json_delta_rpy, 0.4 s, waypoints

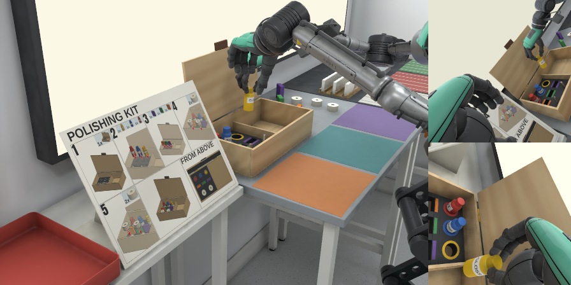R 594 -256 977, 23 -15 -96, 85 51 12, 14, tips 15 30 124, 24 59 125, 6 59 125, -10 42 56, -22 42 51. L 538 168 1140, 17 -32 -93, -42 83 -36, 51, tips 15 -14 125, 21 -80 125, 4 -80 125, -12 -81 122, -28 -83 110. Base. Camera 442 1135 1439, 17 -89 -42, -98 -19 0

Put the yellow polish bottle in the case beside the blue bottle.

{"right": {"position": {"x": 24.8, "y": 40.9, "z": -27.7}, "rotation": {"roll": 0.0, "pitch": -0.3, "yaw": 0.0}, "grip": 0.00, "thumb": {"thumb_x": 0.9, "thumb_y": 15.2, "thumb_z": -3.9}, "index": {"index_x": -1.7, "index_y": -7.8, "index_z": -2.6}, "middle": {"middle_x": -0.5, "middle_y": -7.7, "middle_z": -3.7}, "ring": {"ring_x": -0.2, "ring_y": 0.2, "ring_z": -0.1}, "little": {"little_x": 0.4, "little_y": 0.0, "little_z": -0.2}}, "left": {"position": {"x": -0.2, "y": -0.1, "z": 0.1}, "rotation": {"roll": -0.1, "pitch": 0.0, "yaw": 0.0}, "thumb": {"thumb_x": 0.1, "thumb_y": 0.3, "thumb_z": 0.0}, "index": {"index_x": 0.0, "index_y": -0.2, "index_z": 0.0}, "middle": {"middle_x": 0.0, "middle_y": -0.1, "middle_z": 0.0}, "ring": {"ring_x": 0.0, "ring_y": -0.2, "ring_z": 0.0}, "little": {"little_x": 0.0, "little_y": -0.2, "little_z": 0.0}}, "base": {"forward": 0.0, "left": 0.1, "turn_left": 0.0}}
